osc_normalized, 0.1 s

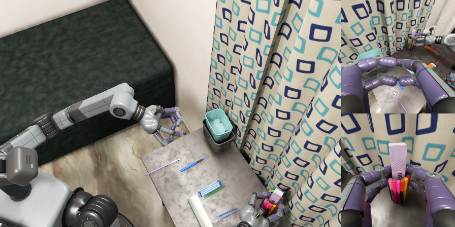R 382 -802 131, 84 -45 -31, -48 -88 0, 28, tips 21 -23 173, 22 24 178, -22 38 175, -22 -38 175. L 489 -394 310, 9 -88 -47, -100 -10 0, 0, tips 1 0 175, 22 -12 135, -22 -11 134, -22 11 134. Camera -129 -592 1450, 51 20 -84, 31 -95 -4

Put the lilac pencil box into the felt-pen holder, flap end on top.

[0.000, 0.000, 0.000, 0.000, 0.000, 0.000, 0.84, 0.000, 0.000, 0.000, 0.000, 0.000, 0.000, 0.000, 0.000, 0.000, 0.000, 0.000, 0.000, 0.000, 0.000, 0.000, 0.000, 0.000, 0.000, 1.00, -0.004, -0.007, -0.001, 0.000, -0.005, -0.011, 0.000, -0.004, -0.022, 0.000, 0.004, -0.022]
